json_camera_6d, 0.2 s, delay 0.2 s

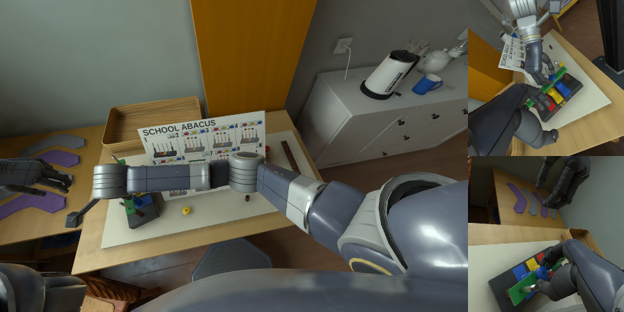R -360 124 562, 0 54 84, -85 -45 29, 23, tips 15 27 124, 25 65 125, 6 65 125, -10 43 56, -22 42 51. L -525 99 496, 1 54 84, -96 24 -15, 46, tips 15 -16 125, 24 -77 126, 6 -77 125, -10 -40 66, -21 -39 60. Base. Head -11 57. Camera 689, 0 -54 -84
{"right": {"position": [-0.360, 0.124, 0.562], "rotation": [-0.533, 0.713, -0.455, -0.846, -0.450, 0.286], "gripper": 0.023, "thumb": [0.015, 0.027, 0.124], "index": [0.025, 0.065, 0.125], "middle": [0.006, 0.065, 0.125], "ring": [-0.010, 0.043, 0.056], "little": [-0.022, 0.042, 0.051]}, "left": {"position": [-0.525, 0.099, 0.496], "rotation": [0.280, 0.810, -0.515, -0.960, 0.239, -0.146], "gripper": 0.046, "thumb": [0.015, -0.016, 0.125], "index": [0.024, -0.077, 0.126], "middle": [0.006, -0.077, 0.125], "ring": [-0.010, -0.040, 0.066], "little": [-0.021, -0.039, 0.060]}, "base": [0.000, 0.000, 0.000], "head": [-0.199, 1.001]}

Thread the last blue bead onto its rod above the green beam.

{"right": {"position": [-0.352, 0.101, 0.529], "rotation": [-0.533, 0.714, -0.455, -0.846, -0.450, 0.286], "gripper": 0.036, "thumb": [0.015, 0.019, 0.124], "index": [0.025, 0.073, 0.125], "middle": [0.007, 0.074, 0.125], "ring": [-0.010, 0.042, 0.058], "little": [-0.022, 0.041, 0.053]}, "left": {"position": [-0.525, 0.099, 0.496], "rotation": [0.280, 0.810, -0.515, -0.960, 0.239, -0.146], "gripper": 0.046, "thumb": [0.015, -0.016, 0.125], "index": [0.024, -0.077, 0.126], "middle": [0.006, -0.077, 0.125], "ring": [-0.010, -0.040, 0.065], "little": [-0.021, -0.039, 0.059]}, "base": [0.000, 0.000, 0.000], "head": [-0.202, 1.001]}
